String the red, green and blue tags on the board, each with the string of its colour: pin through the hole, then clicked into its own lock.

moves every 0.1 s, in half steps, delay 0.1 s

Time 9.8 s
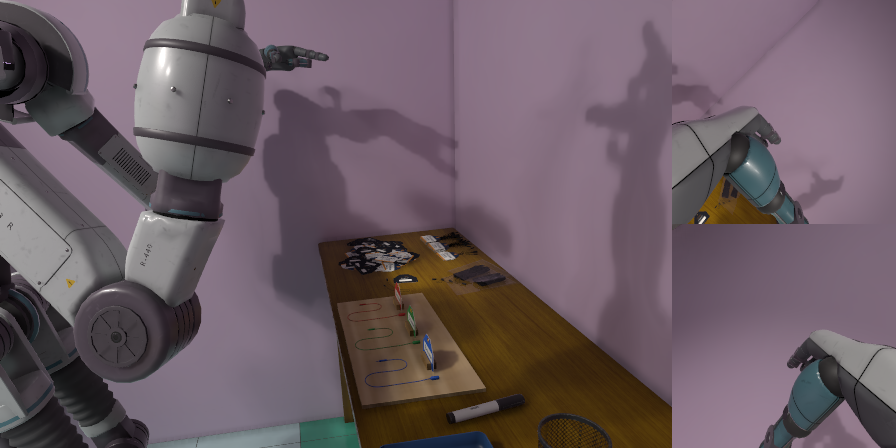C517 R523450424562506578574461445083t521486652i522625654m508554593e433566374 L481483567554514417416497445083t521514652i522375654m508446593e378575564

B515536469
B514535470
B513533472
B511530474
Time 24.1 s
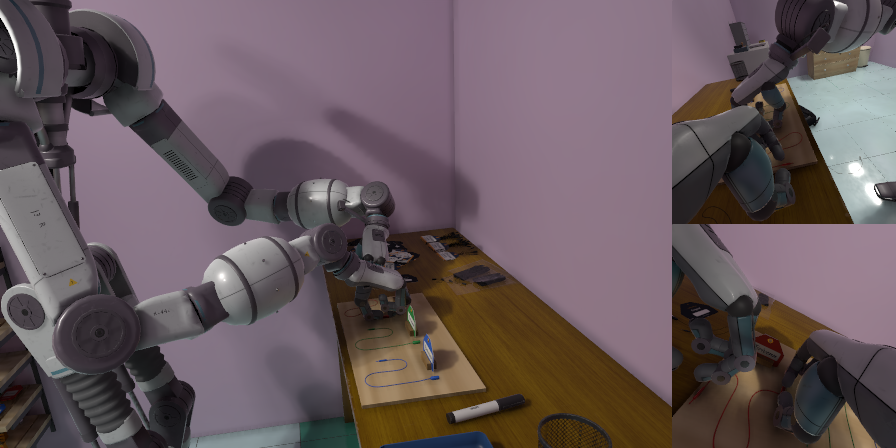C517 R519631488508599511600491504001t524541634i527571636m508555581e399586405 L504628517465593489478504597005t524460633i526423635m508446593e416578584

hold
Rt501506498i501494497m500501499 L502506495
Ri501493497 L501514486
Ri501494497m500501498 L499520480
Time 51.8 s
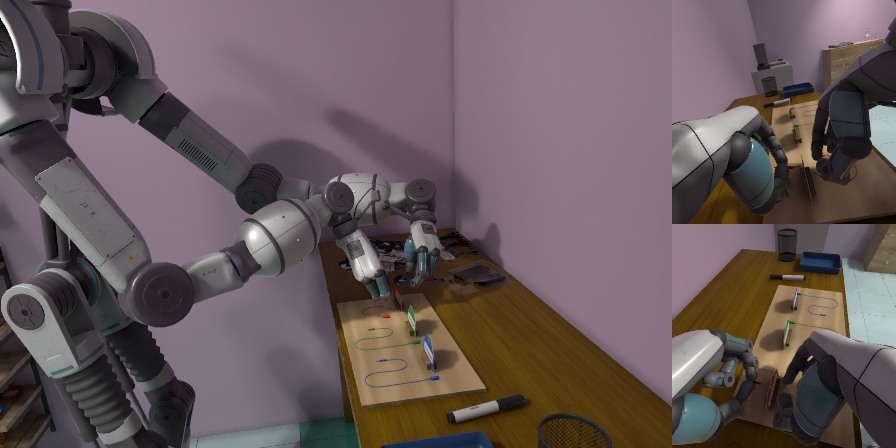C517 R521620504542585533504534406005t524540634i527577635m509555593e409586442 L535622503468591474472517594000t525453633i528435636m509445581e441567564

hold
hold
R504502498 L496500500498500513500
R510502497 L491498500497500524500
L496498500499500519500
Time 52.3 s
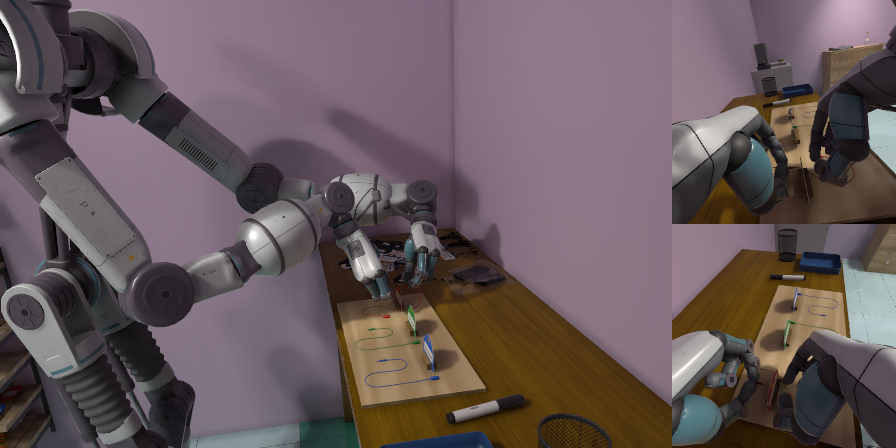C517 R522620504542585532504534406005t524540634i527577635m509555593e409586442 L534622503462588473471517594000t525453633i528435636m509445582e442566563

hold
L500500500501500502500
L497500499
hold
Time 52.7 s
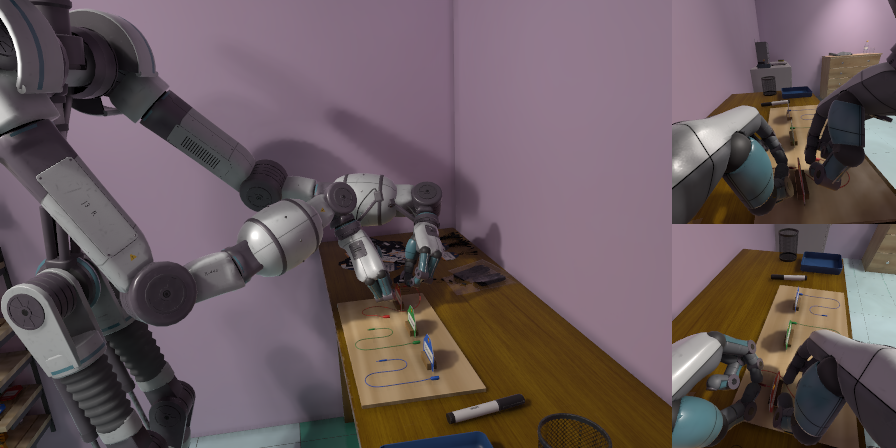C517 R523620504542585533504534406005t524540634i527577635m509555593e410586442 L533622503457586472470515594000t525453633i528435636m509445582e445564562

hold
L500502500
L500502500
L500502500
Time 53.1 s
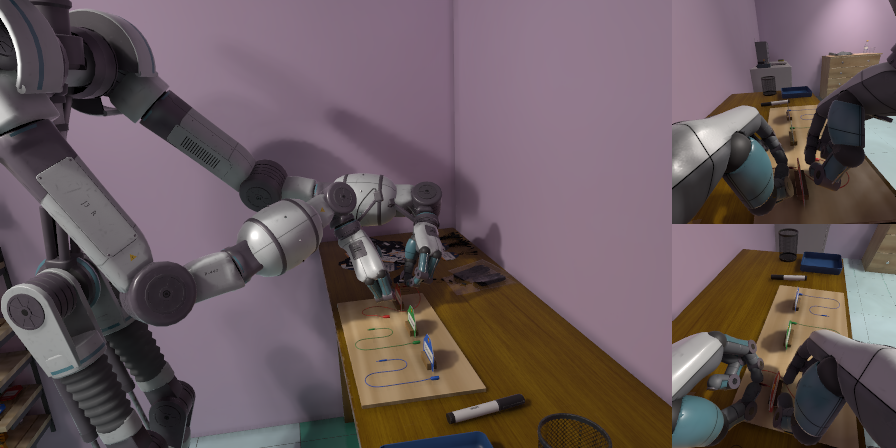C517 R523620504542585533504534406005t524540634i527577635m509555593e410586442 L533622503457586473470515594000t525453633i528435636m509445582e445564562

hold
hold
R502502499
R504502500 L497500499
R507500501 L493498499
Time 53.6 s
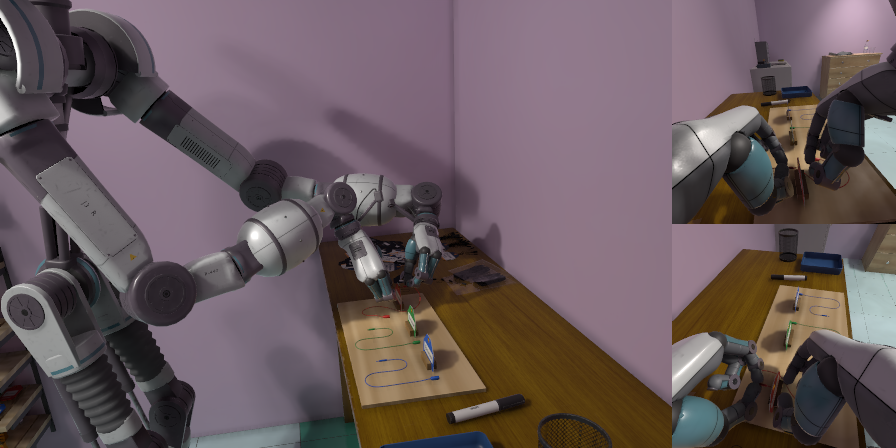C517 R523621504542585533504534406005t524540634i527577635m509555593e410586442 L533622503457586473470515594000t525453633i528435636m509445582e445564562

R510498502 L489498501
R509500500 L489498501
R506500499 L490500498
L490500498
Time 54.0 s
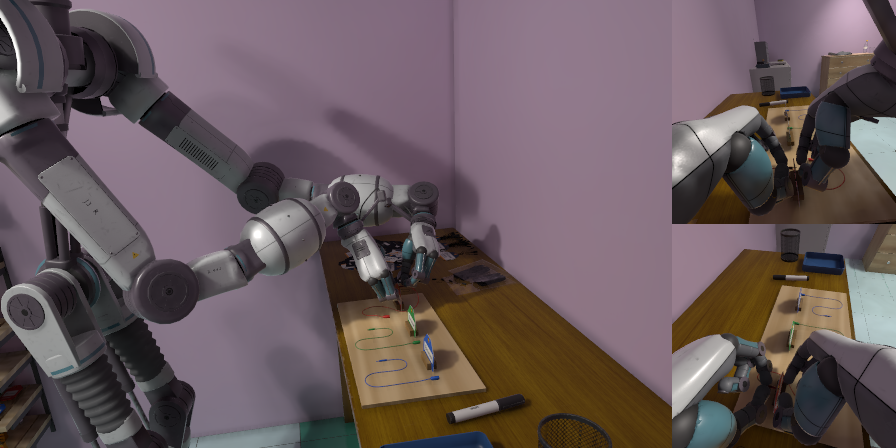C517 R525621504542585533504534406005t524540634i527577635m509555593e411585443 L531621503457586473470515594000t525453633i528435636m509445582e443565563

L488500499
L491500500
L493502499
hold
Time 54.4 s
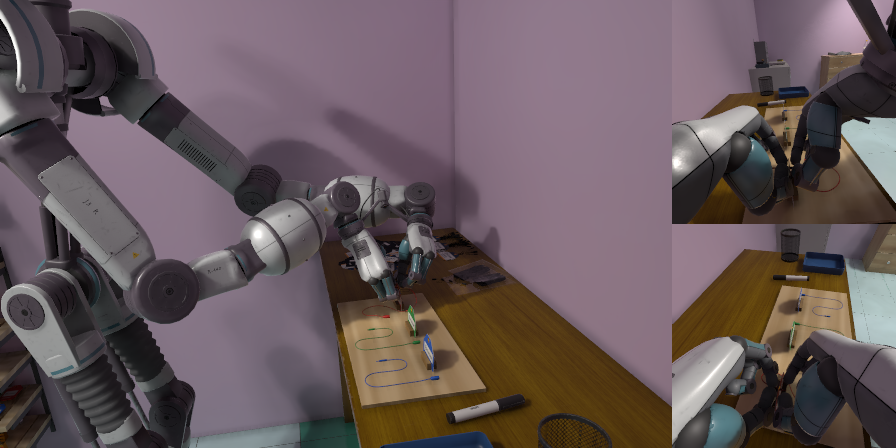C517 R525620504542585533504534406005t524540634i527577635m509555593e411585443 L529622502457586473470515594000t525453633i528435636m509445582e441567564

L500500500
hold
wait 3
L500498500
hold
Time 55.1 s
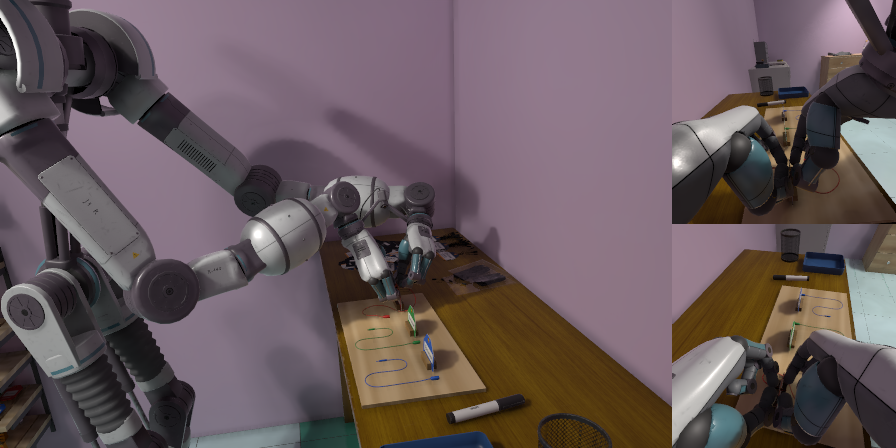C517 R525620504542585533504534406005t524540634i527577635m509555593e411585443 L529622502457586473470515594000t525453633i528435636m509445582e440567564

hold
hold
hold
hold
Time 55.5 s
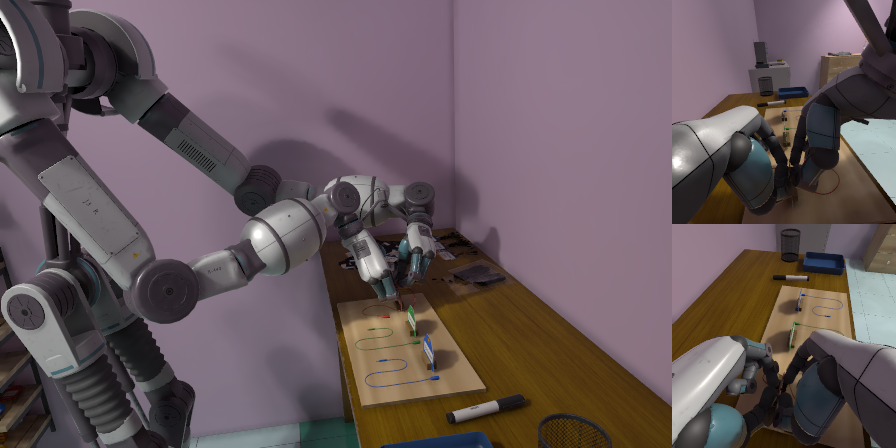C517 R525620504542585533504534406005t524540634i527577635m509555593e411585443 L529621502457586473470515594000t525453633i528435636m509445582e440567564

R500498500 L498500501
R497498499 L496500500
hold
hold
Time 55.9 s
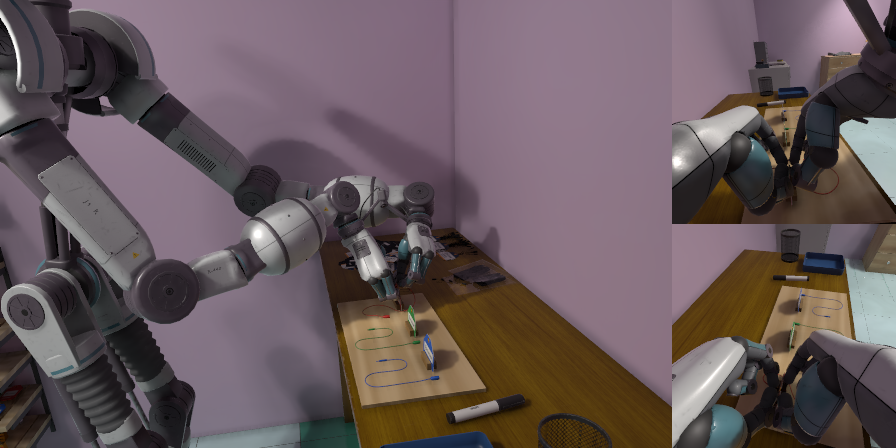C517 R525620504542585533504534406005t524540634i527577635m509555593e411585443 L529621502457586473470515594000t525453633i528435636m509445582e440568564

hold
hold
Lt501496498i500502499
Rt500505500i500498501
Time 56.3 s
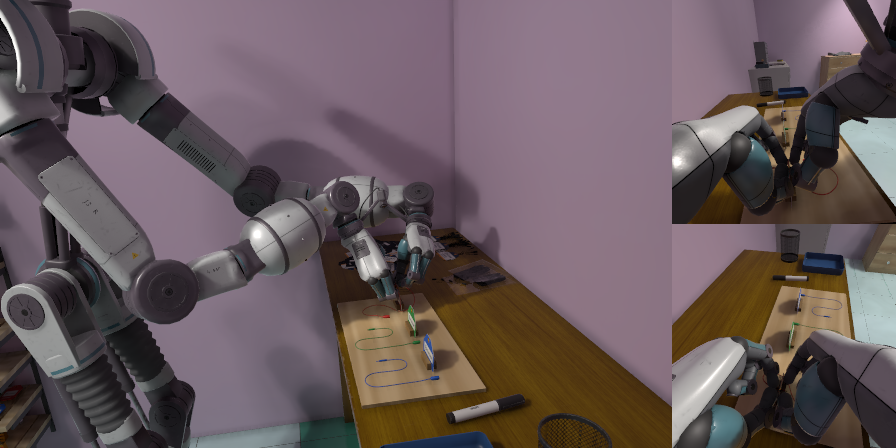C517 R525620504542585533504534406005t524540634i527577635m509555593e411585442 L528621502457586473470515594000t525453633i528435636m509445582e440568564

Rt500507500i500496501 Lt500497499i500503499
R503500501i500495500
Rt500504500i500495500
Rt500503500i500495500
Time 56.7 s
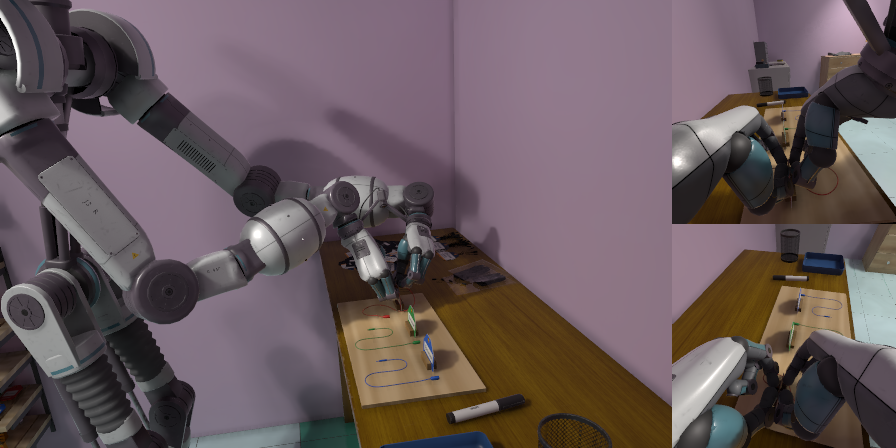C517 R525620504542585533504534406000t524545634i527573636m509555593e411585443 L528621502457586473470515594000t525452633i528435636m509445582e440568564

Rt501498500i501495500
Ri501494499
R500498500t501502499i501498499
Rt501507497i501496497m500500497 Lt500496498i501504497
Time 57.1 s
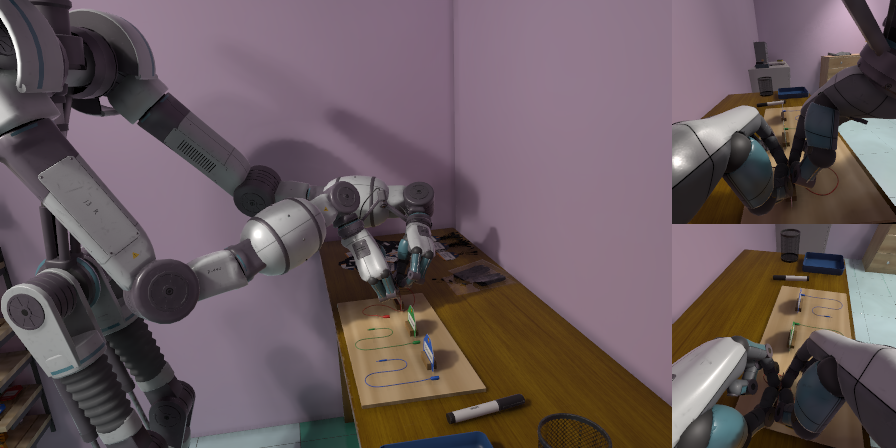C517 R525620504542585533504534406000t524546634i527569636m509555593e411585443 L529621502457586473470515594000t525452633i528435636m509445582e440568564

Rt501511495i501493495m500499496 Lt500497499i501503498m500500499
Rt501510495i501492495
Rm500500496
Rm500500496 Lt500497498i500504497
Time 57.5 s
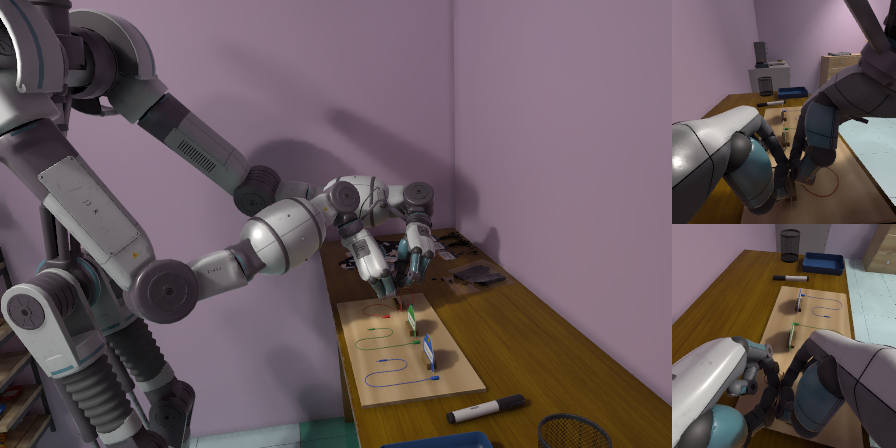C517 R525620504542585533504534406000t525549632i528566634m509554590e411585443 L529621502457586473470515594000t524452633i528435636m509445581e440568564

Rm500500496 Lt500496498i500505497
Rt501507497i502493497m500500496 Li501504498m500499499
Rt500506497i501494497m500500496 Lt501497499i501504498m500500499
Rt500507497i501493497m500500496
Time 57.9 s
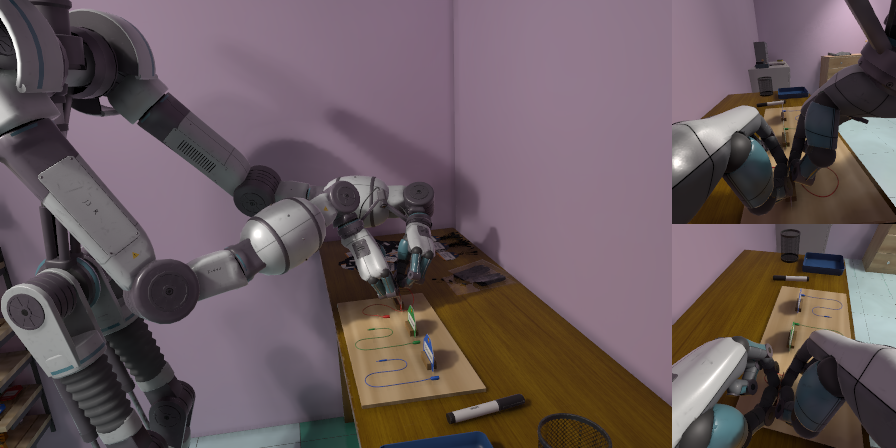C517 R525620504542585533504534406000t525550632i528566634m509554585e411585443 L529621502457586473470515594000t524452633i528434636m509445580e440568564

Rt501508496i501492496m500500496 Li501505497
Rm500501497 Li500504498
Rt501509495i502491495 Li501505497
Rm500501499 Lt501496498
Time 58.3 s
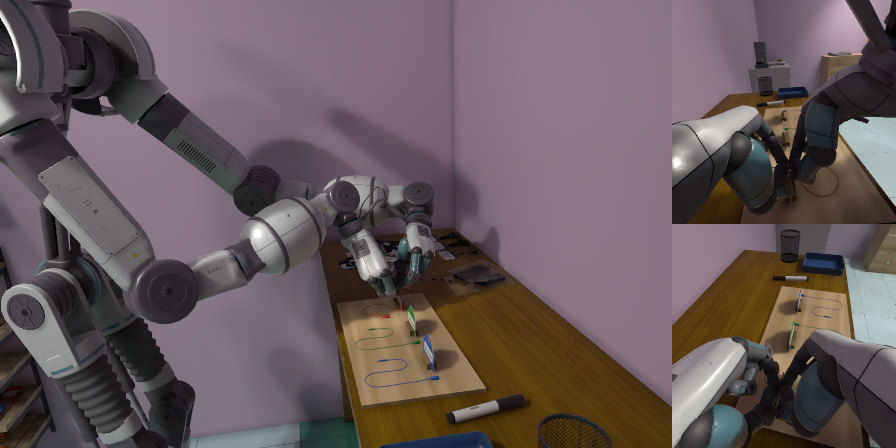C517 R525620504542585533504534406000t524550633i528566635m509554580e411585443 L529621502457586473470515594000t524452633i528434636m509445580e440568564

Lt501495498i501506497m500499499
Li501507496
Lt500498499i500504498m500499497
Lt500501500i500502499m500501501
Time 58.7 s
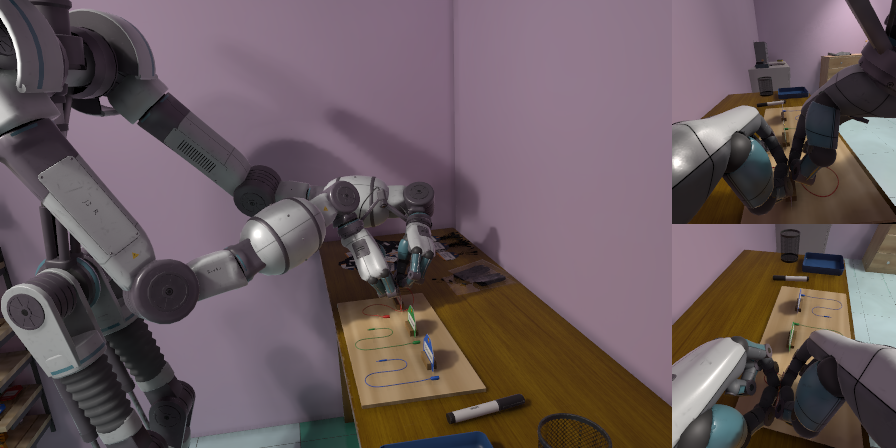C517 R525620504542585533504534406000t525550633i528566635m509555579e411585443 L529621502457586473470515594000t524452633i528434636m509444579e440568564

Lm500502506
Lm500502509
Lt500499500m500501508
Lm500500505
